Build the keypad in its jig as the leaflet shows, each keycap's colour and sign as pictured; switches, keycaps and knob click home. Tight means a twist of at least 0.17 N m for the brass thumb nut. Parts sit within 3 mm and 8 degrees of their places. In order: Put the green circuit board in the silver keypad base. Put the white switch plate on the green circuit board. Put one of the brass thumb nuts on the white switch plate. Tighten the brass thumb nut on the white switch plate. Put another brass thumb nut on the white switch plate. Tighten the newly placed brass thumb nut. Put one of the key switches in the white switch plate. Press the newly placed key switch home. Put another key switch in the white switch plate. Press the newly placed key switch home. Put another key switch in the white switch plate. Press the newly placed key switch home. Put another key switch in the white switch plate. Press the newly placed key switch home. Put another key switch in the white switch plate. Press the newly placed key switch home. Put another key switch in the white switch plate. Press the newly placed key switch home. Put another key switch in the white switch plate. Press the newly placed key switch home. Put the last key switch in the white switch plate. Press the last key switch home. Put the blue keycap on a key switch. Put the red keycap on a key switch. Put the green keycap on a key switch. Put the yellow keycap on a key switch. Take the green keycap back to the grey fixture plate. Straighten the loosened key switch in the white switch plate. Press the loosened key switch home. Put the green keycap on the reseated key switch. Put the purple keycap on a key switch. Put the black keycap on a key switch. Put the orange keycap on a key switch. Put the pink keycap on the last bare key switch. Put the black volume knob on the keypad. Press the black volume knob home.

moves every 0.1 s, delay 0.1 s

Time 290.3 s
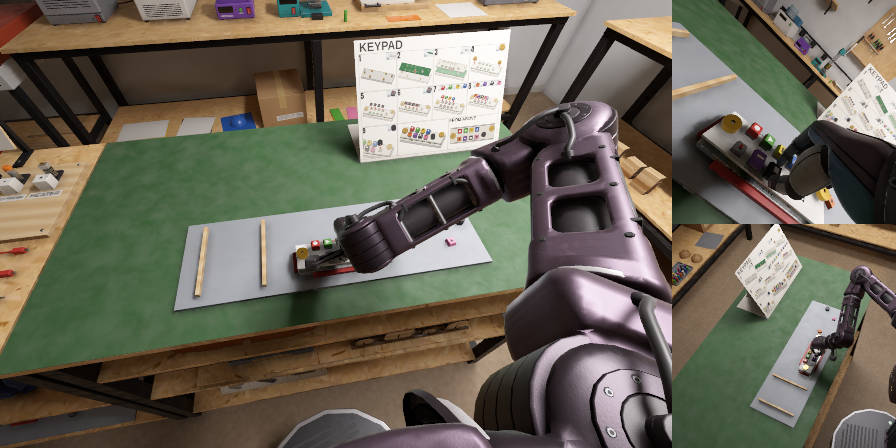C552 R503625333499600505485495599007t512525605i513551605m505537553r492536547l482535543e568555322 E476552

R504492501500503500500m500499506r500498505e501488501
R510493505500507500500t500498500m500500506r500499504l501498505
R524496512500515500500m500500505l500499502
R537497518500523500500m500500504r500498503l501498503e510478493
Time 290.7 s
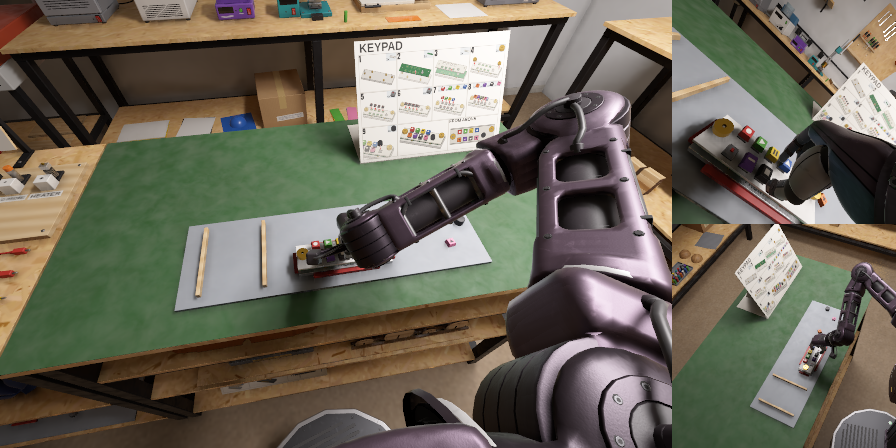C552 R505622334499600505489495599015t512519605i513559605m505536558r492535551l482534546e569551322 E476552

R549500524500531500500r500498503e511473492
R554502527500535499500l501499502e513480491
R553505526500534499500e516492490
R546509522500529499500r500501501e511499493
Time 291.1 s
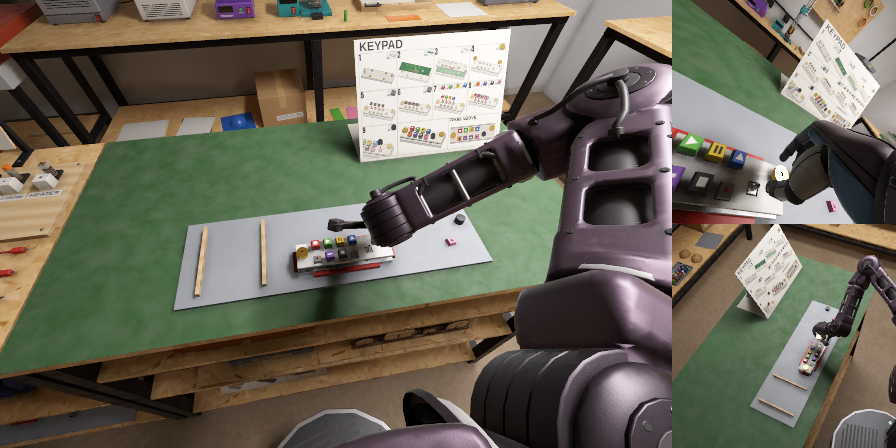C552 R523621343500600505527495596016t512520605i513559605m505536562r492533554l482532549e574543318 E476552

R533515516500521499500l500501501
R520520510500513499500
R508515504501506499500
R502506501
